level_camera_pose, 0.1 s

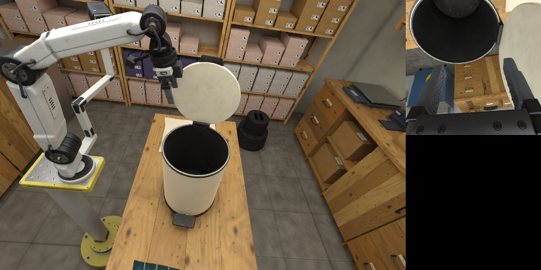R -52 317 485, 22 97 6, 3 -7 100, 68. Camera 859, 9 71 70, 99 -12 0
R487579371522597506503493600068

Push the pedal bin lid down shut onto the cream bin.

R492571379535593510502489599068
